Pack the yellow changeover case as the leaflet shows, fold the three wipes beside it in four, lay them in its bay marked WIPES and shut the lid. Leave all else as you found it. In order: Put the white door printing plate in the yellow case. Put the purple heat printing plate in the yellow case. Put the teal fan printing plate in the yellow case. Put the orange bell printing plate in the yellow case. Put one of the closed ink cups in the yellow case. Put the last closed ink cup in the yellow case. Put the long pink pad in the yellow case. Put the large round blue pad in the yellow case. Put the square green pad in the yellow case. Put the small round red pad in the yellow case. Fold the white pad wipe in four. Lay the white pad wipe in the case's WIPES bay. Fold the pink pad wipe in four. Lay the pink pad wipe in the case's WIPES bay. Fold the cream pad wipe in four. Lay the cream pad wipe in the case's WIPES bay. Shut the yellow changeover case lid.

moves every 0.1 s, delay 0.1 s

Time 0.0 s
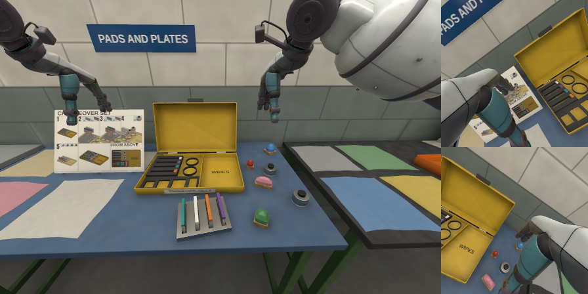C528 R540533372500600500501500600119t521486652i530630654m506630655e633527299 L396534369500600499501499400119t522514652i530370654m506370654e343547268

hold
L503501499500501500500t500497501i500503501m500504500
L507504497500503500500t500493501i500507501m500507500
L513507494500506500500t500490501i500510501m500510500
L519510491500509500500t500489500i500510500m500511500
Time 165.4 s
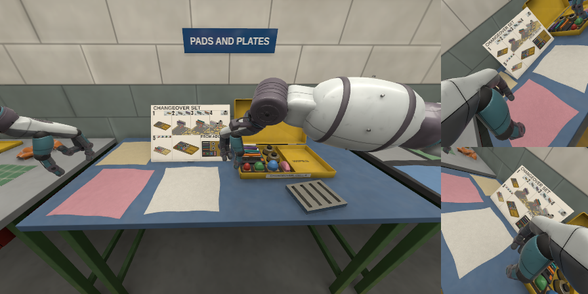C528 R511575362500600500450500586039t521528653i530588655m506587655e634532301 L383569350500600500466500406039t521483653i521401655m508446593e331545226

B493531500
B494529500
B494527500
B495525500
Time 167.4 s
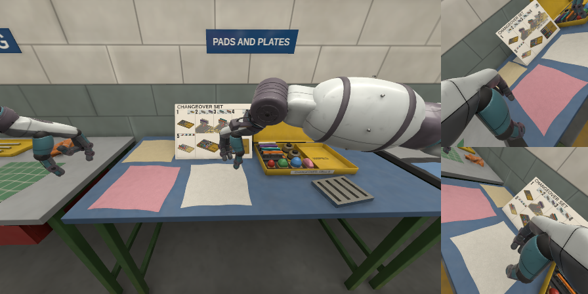C528 R511575362500600500450500586039t521528653i530588655m506587655e632532301 L383569350500600500466500406040t521483653i521401655m508446593e329545225

Lt500520501i505482501m498478545
Lt500523500i506475499m497440557
Lt500519498i506484498m498429541
Lt500512497i504488497m499445516
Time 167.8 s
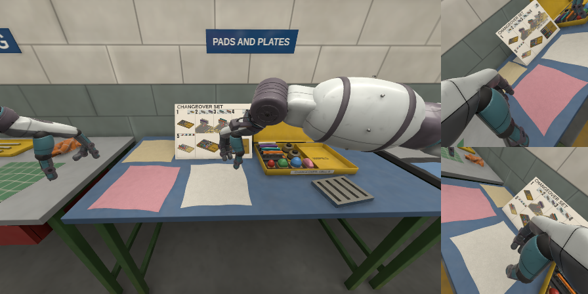C528 R511575362500600500450500586039t521528653i530588655m506587655e632532301 L383569350500600500466500406103t521508654i528374655m505395653e329545225

Li502496499m500477500
Lm500492499
hold
Lt500501500
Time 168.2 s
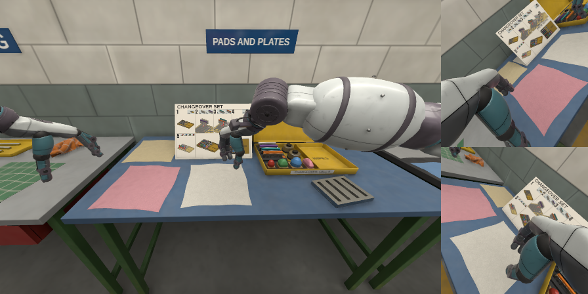C528 R511575362500600500450500586039t521528653i530588655m506587655e632532301 L383569350500600500466500406119t521514652i529371654m505370654e329545225

hold
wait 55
R501501502500501500500t500499500i500502500m500502500 L504501502t500493502i500502501m501503501
R501502505t500497500i500503500m500503500 L510502505500499500500t500489502i500506501m501507501
R502504508500502500500 L517504509t500487501i500509501m500510500
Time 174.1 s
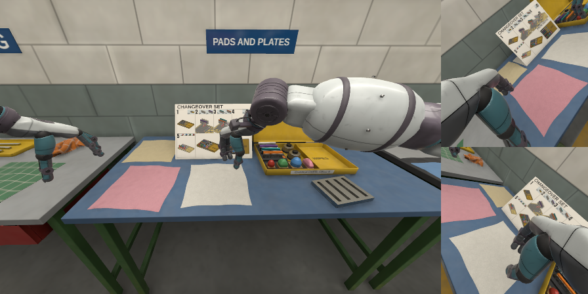C528 R511575363500600500450500587040t521528653i530589655m506588655e632532301 L384570351500600500466501406119t521511653i529372654m506372654e329546226

R502506511500504500500 L522506512500499500500t500488500i500510500m500511500
R503507513500505500500 L527508514500498500500t500490500i500510500m500511500
R503506514500504500500 L529508515500498500500t500490500i500510500m500511500
R504506514500504500500 L530507515500498500500t500490500i500510500m500511500
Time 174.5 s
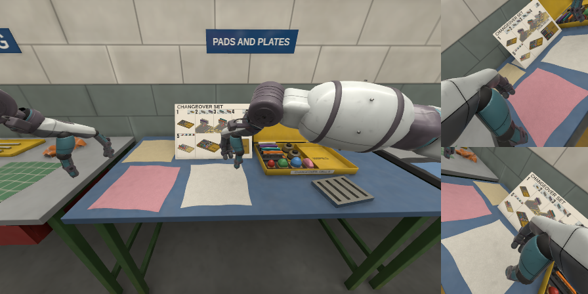C528 R512577368500600500455500589045t521525653i530591655m506590655e631533302 L394572356501600500468500405090t521496653i529385655m506385655e331551235

R504507514500505500500 L531507515500498500500t500489500i501510500m500511500
R504508514501505500500 L531507515500498500500t500490500i501511500m500511500
R504507514501505500500e496500503 L530508516501498500500t500491500i500511500m500511500
R503507514500505500500 L530508516501498500500t500492500i500511500m500511500e512510528
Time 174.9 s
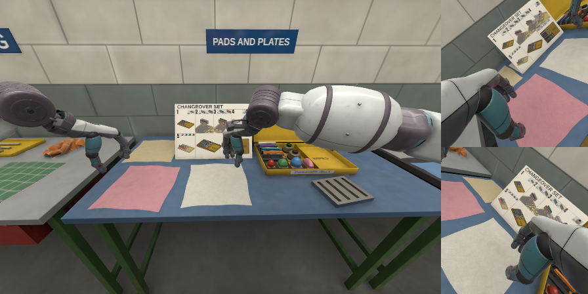C528 R514580374500600500461500592045t521525653i530591655m506590655e630535303 L407575362501600500471500404064t521483653i530398655m506399655e335558248

R503506514500505500500 L530508515500498500500t500493500i500505500m500505500
R503507514500505500500 L530507515500498500500t500498500i500505500m500505500
R504507515501505500500 L531508515500498500500t500498500i500504500
R504507514501504500500 L531507516501498500500m500502500
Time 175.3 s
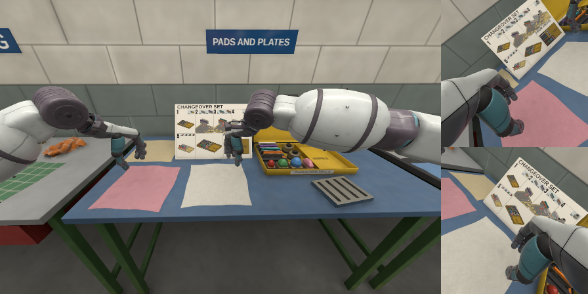C528 R515583381500600499469501595045t521525653i530591655m506590655e627535305 L421579370501600500475500403048t521477654i530408655m506409655e343564264

R504507514501504500500 L530507515501498501500t500493499i500506499m500503499
R503507514500505500500 L530508515500498501500t500498500i500501500m500501500
R503507514500505500500 L530508515500498500500i500499500
R503507514500505500500 L530508516501498500500m500499500e519507525
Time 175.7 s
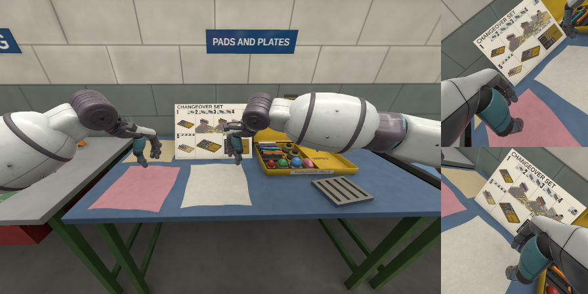C528 R516586386500600499475501597045t521525653i530591655m506590655e626537307 L433582375500600499477499403042t521473653i530412655m506410654e349568273

R503507514501505500500 L530508515501498500500m500499500e519506524
R504506514501505500500 L531507515500498500500e521506525
R504507513500504500500 L531508515500498500500
R503508513500504500500 L530507516501498500500
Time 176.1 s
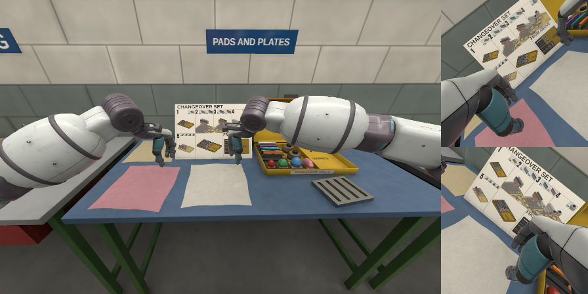C528 R518589393500600499482501598045t521525653i530591655m506590655e623539309 L447586383500600500481500402044t521474653i530410655m506409654e360571287

R502510511501503500500e496501503 L530508515501498500500
R501511510501502500500 L530507515501498500500
R501512508 L530507515500498500500
R501514506500501500500 L529508515500498500500
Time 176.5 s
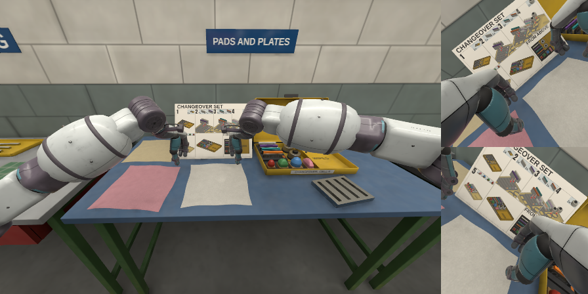C528 R519593396500600500485500599045t521525653i530591655m506590655e622539310 L458588389500600500483500401044t521474653i530410655m506409654e368573294

R501515506 L527512515501498500500e522503517
R500516506 L519517514501498500500
R499515505 L510523512
R499514504 L504526511
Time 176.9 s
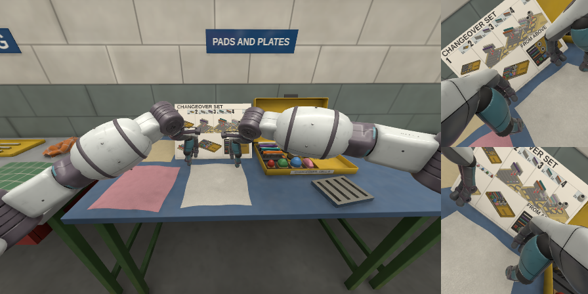C528 R519600399500600500486500599045t521525653i530591655m506590655e620543311 L468596396500600500486500401044t521474653i530409655m506409654e378577301

R500512504 L501525510
R500509504 L500520507
R500506502 L500514504
L500507502
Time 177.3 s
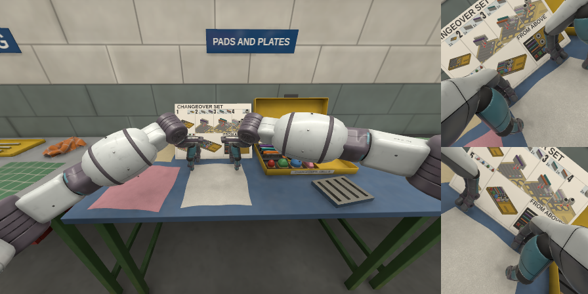C528 R519604401500600500486500599045t521525653i530591655m506590655e619545311 L469604398500600500486500401044t521474653i530409655m506409654e379580301

R500501500
L500500500
hold
hold
hold
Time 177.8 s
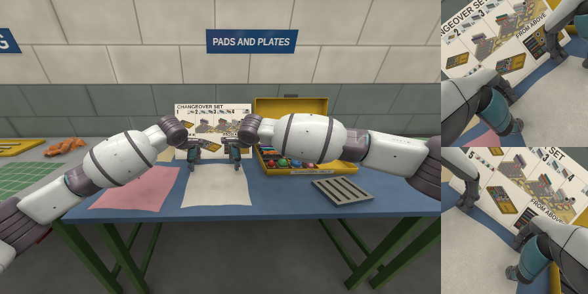C528 R519605401500600500486500599045t521525653i530591655m506590655e619546311 L469605399500600500486500401044t521474653i530409655m506409654e379581301

R500501500 L500501500
R500503500 L500503500
R500505500 L500505501
R500505500e500498500 L500505501
R500505500 L500504500
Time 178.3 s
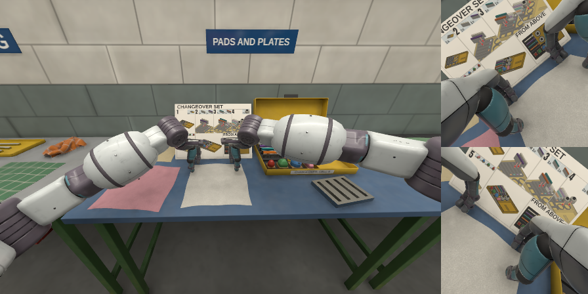C528 R519606401500600500486500599045t521525653i530591655m506590655e619546311 L469607399500600500486500401044t521474653i530409655m506409654e379582301

R500504500 L500504500
R500505499 L500504500
R500503500 L501504500
R501502500 L501503500
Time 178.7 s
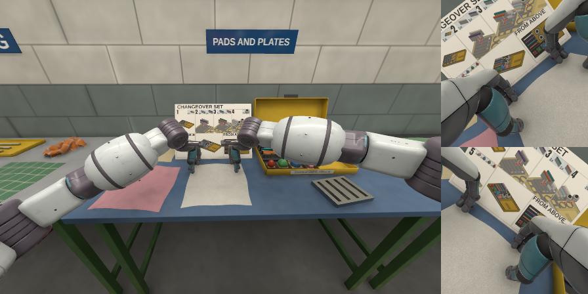C528 R519608401500600500486500599045t521525653i530591655m506590655e619546311 L469608399500600500486500401044t521474653i530409655m506409654e380583300

R501502500
Lt501501500
hold
Ri499500499
Rt501503500i500497499m500498500 Lt501498500i500502500m500502500
Rt501506500i500494500m500495500 Lt501495500i500505500m500505500
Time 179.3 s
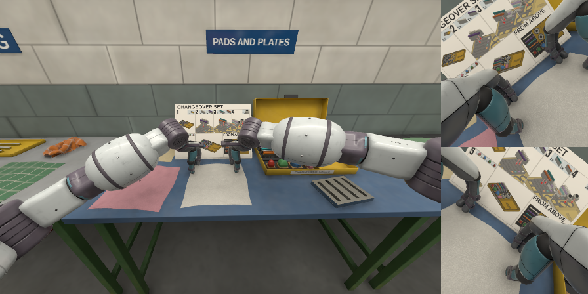C528 R519608401500600500486500599045t521525653i530591654m506590655e619547311 L469608399500600500486500401044t521474653i530410655m506409654e380583301

Rt500505500i500496500 Li500505500
Rt500505500i500496500m500495500 Lt501495500i500505500m500505500
Rt500505500i500495500m500495500 Lt500495500i500505500m500505500
Rm500495500 Lt500494500i500505500m500505500
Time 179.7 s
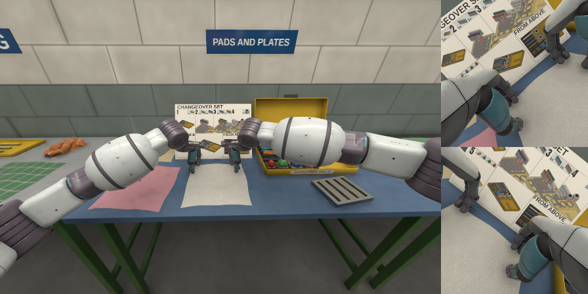C528 R519608401500600500486500599035t521529654i530584654m506584655e619547312 L469608399500600500486500401035t521472654i530416655m506416654e380583301

Rt500506500i500496500m500495500 Li500505500m500505500
Rt500506500i500495500m500495500 Lt501493499i500506500m500505500
Rt500507500i500495500m500495500 Lt501492499i500506500m500505500
Rt500508499i500495500m500495500 Li500506500m500505500
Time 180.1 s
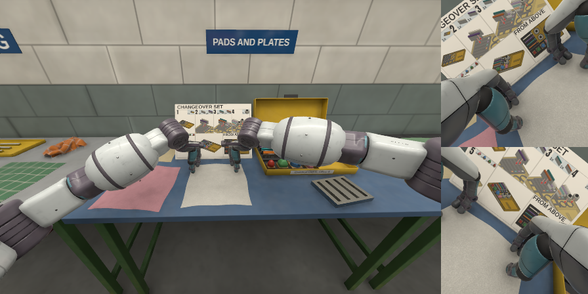C528 R519608401500600500486500599027t521531654i530579655m506579655e619547312 L469608399500600500486500401026t521468654i530422655m506422654e380583301

Rt500509499i500495500m500494500 Lt500495500i500506500m500505500
Rt500508499i500495500m500494500 Lt500495500i500506500m500505500
Ri500495500m500494500 Lt500494500i500506500m500505500
Rt500506500i500495500m500494500 Lt500492500i500506500m500505500
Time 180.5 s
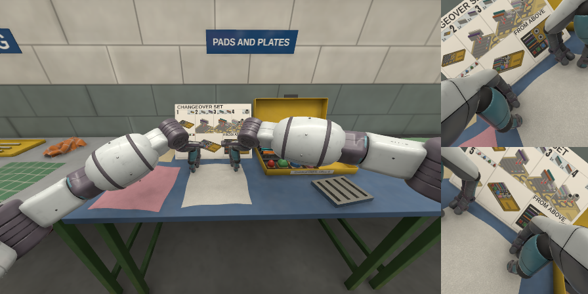C528 R519608401500600500486500599014t521538654i530573655m506572655e619547312 L469608399500600500486500401016t521465654i530429655m506428655e380583301

Rt500506500i500495500m500494500 Lt500492499i500506500m500505500
Rt500507500i500495500m500494500 Lt500491499i500507499m500505500
Rt500509499i500494500m500494500 Lt500491499i500506499m500505500
Rt500510499i500494500m500495500 Lm500505500
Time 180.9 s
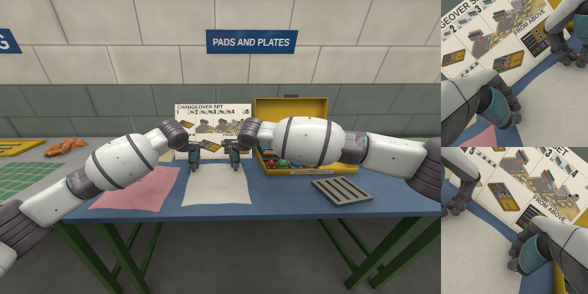C528 R519608401500600500486500599004t521541654i530567655m506564655e619547312 L469608399500600500486500401003t521458654i530437655m506434655e380583301

Rt500509499i500494499m500497499 Lt500493500m500505500
Rt500508499 Lt500492500
Rt500509499 Lt500492499
Rt501509497i500496498m500498499 Lt500490499
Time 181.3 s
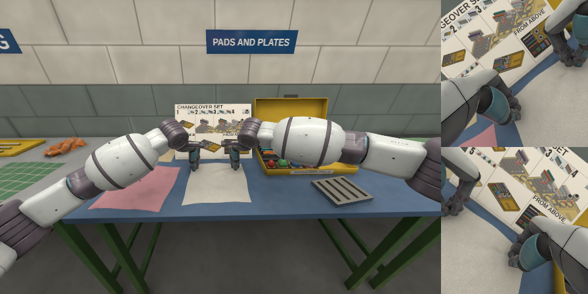C528 R519608401500600500486500599000t521548655i530563655m506561654e619547312 L469608399500600500486500401000t521453655i530438655m506439655e380583301

Rt502519493i499489496m501495498 Lt501485495i499508497m500504498
Rt503528488i498482492m501492496 Lt503476491i499515494m500507496
Rt504529488i498480492m501492496 Lt504468486i498520491m501509495
hold
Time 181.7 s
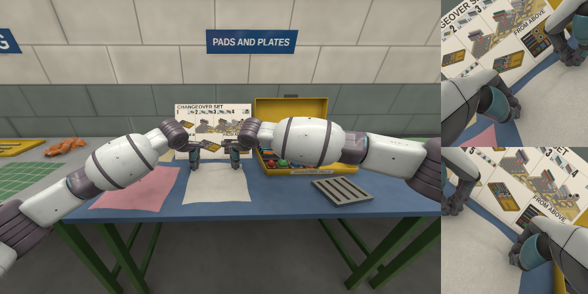C528 R519608401500600500486500599000t519551653i526563655m506558653e619547311 L469608399500600500486500401000t521450654i531439654m506442653e380583301

hold
Li496517492
hold
Lt504471488
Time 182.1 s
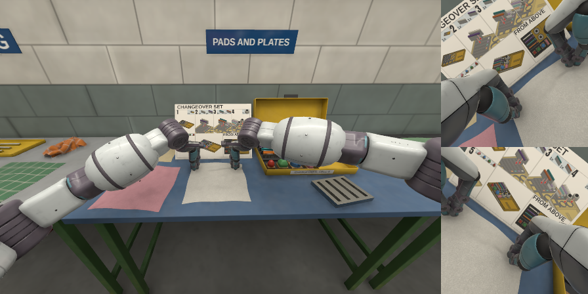C528 R519608401500600500486500599000t521551653i532561654m506558653e619547311 L469609399500600500486500401000t521449654i531439654m507442653e380583301

Li498519492m500507496
L499502501
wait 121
R499496501 L499497501
R499491501 L499491501
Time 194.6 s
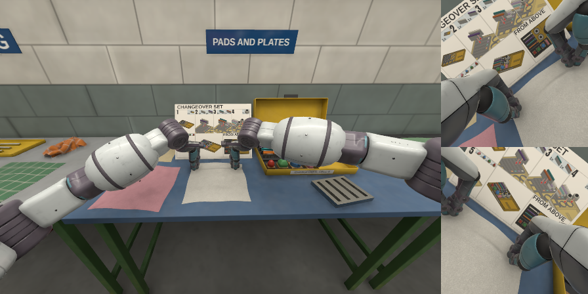C528 R519608401500600500486500599000t521551653i532561654m506558653e619547311 L469609399500600500486500401000t520448654i531439654m506442653e380583301

R499487500 L500487500e499491503
R500487499 L501487499
R500491500 L500491500
Lt501500499i499496500m499494501
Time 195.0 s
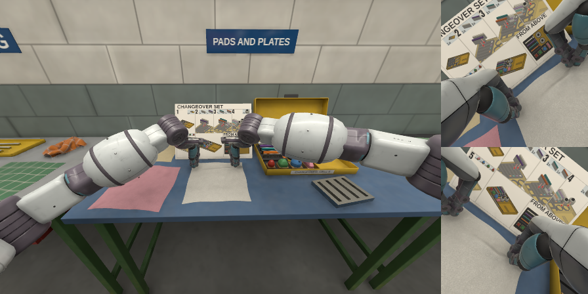C528 R519604401500600500486500599000t521552653i532561654m507557653e619545311 L469604399500600500486500401000t520448654i531439654m506442653e379580301

Lt500501499
L500501500i499496500m499494501
Lt500498499i500500499m500498501
Rt501500500i498503500m499507501 Lt501496499i500502499
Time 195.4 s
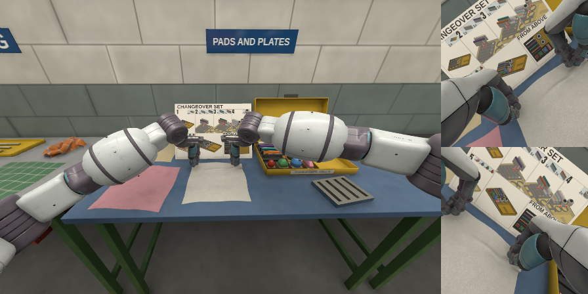C528 R519603401500600500486500599000t521552653i532561654m507557653e619545311 L469603399500600500486500401000t520450653i530435655m505436654e379580301

Rt501500500 Lt502491498i500506499m501503499
Rt500501500i498502500 Lt502490497i499506498
Rt501507498i499495498m500501500 Lt501498499i500502499m500501499
R500500499t501503499i499499499m500503501 Lt501503500i500497500m500496500
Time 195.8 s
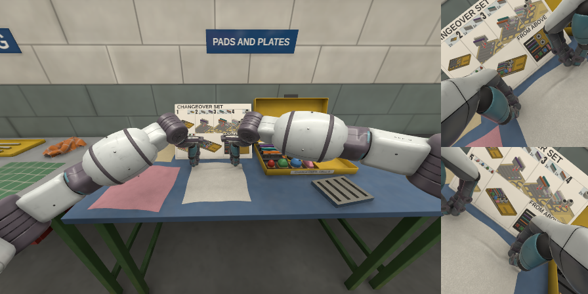C528 R519603401500600500486500599000t521551654i531565655m506564654e619545311 L469603399500600500486500401000t520448653i531436655m506436654e379580301

R500500498t500482502i501520503m500515502 L500500499t500521502i501486502m499479503
R501500497t500465502i501535502m499538502 L500500497t501537502i502467502m499464503
R501500495t501459500i500544499m500540500 L501500495t501539501i500460500m500465500
R501500493t501469499i499528497 L501500494t501530499i499471499
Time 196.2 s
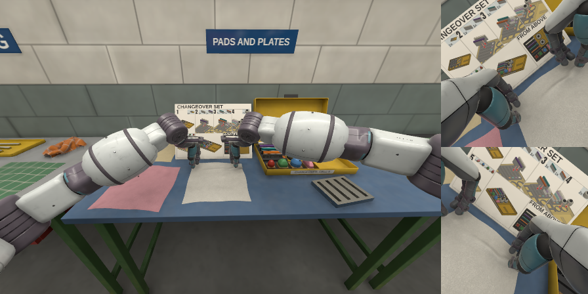C528 R519603400500600500486500599040t521529656i531590658m505589657e620545311 L469603398500600500486500401041t520473655i532413657m505410657e379580301

R500500492t500482498m501514498 L501500493i498483498m501485497
R500501492t500493499 L501501493499499500500t500507499
R501501492499501500500 L501501493t500502499i499497499
R502501493 L501500493
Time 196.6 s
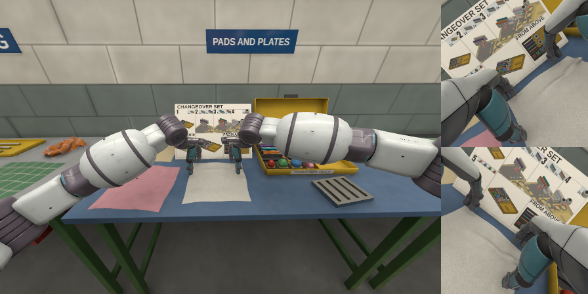C528 R519603397500600500486500599084t521506654i530610655m506610655e622545310 L469604396500600500487500401085t521495653i530390655m506390654e378581300

R501500493e503496498 L500500493
R500500492 L501500493
R500499492 L501500493
R501501492 L501500493
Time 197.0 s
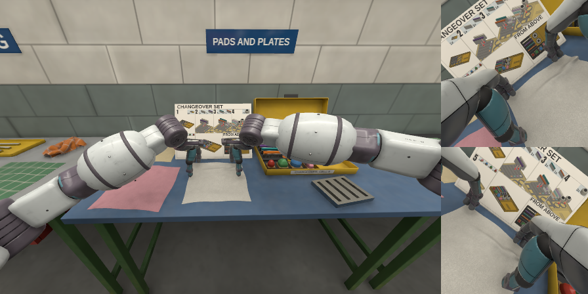C528 R520603393500600499487501599084t521506654i530610655m506610654e623544309 L469604393500600500487500401085t521495653i530389654m506389654e377581299

R501501492500501500500 L501500493500499500500
R501501492 L501500492
R501500492 L500501492
R501500492499500499500 L500501493499500500500
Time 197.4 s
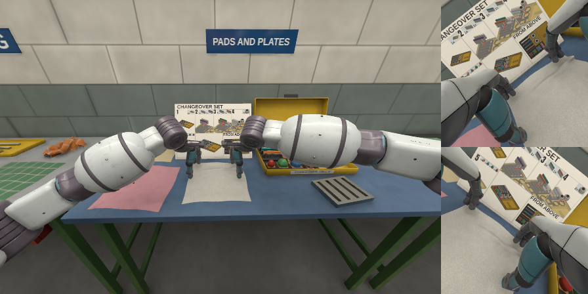C528 R520603390500600500488500599084t521506654i530610655m506610654e625544308 L470604389500600500488500401085t521495653i530389654m506389654e376582298

R501500492 L501500493
R500500493 L501500493
R500500492500501500500 L501501493
R501500492 L501500493500499500500
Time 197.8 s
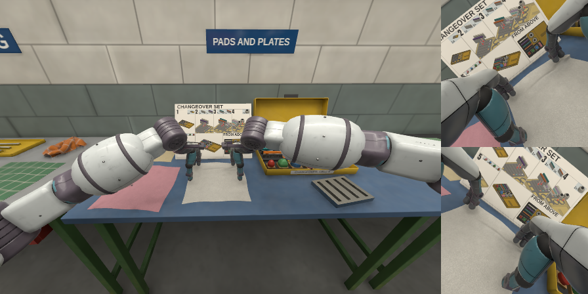C528 R520603387500600499488501599084t521506654i530610655m506610654e626544307 L470604386500600499488499401085t521495653i530389654m506389654e375582297

R501500492 L500500493
R501500492499500500500 L500500493e497497499
R500500492e503496498 L501500493499500501500
R500500493 L501500493
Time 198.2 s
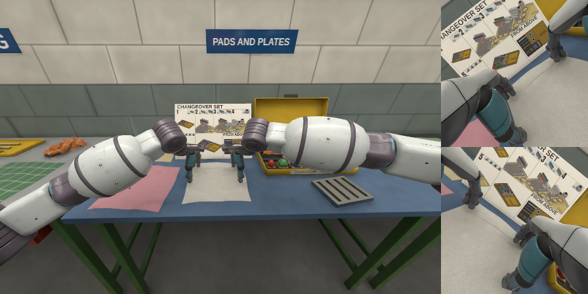C528 R521603383500600499489501599084t521506654i530610655m506610654e627545306 L470604384500600499489499401085t521495653i530389654m506389654e374582297

R501500493 L501501493
R501502494 L501501495
R500501496 L501500496
R500500498499501500500
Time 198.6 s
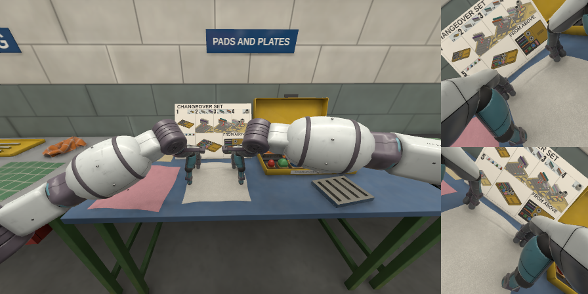C528 R521603381500600499489501599084t521506654i530610655m506610654e628544305 L471604381500600499489499401085t521495653i530389654m506389654e374582296

hold
R500500500500500500500
hold
L500500500500499500500
hold
